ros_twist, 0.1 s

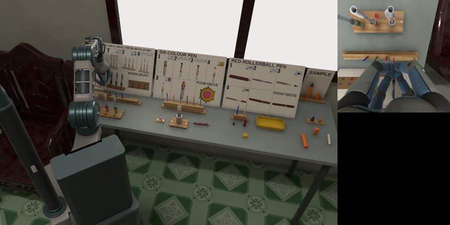R 648 -284 126, 0 0 -100, 100 4 0, 0, tips 0 -8 157, 10 0 158, 0 8 158, -6 0 157. Base. Camera -787 61 1181, 64 -36 -68, -49 -87 -1

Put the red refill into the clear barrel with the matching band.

twist: {linear: {x: 0.002, y: -0.001, z: 0.203}, angular: {x: 0.00, y: 0.00, z: 0.00}}
gripper: {position: 0.000}
thumb: {thumb_x: 0.000, thumb_y: 0.000, thumb_z: 0.000}
index: {index_x: -0.011, index_y: 0.000, index_z: -0.001}
middle: {middle_x: 0.000, middle_y: -0.011, middle_z: 0.002}
ring: {ring_x: 0.000, ring_y: 0.000, ring_z: 0.000}
cmd_vel: {linear: {x: 0.000, y: 0.000}, angular: {z: 0.00}}
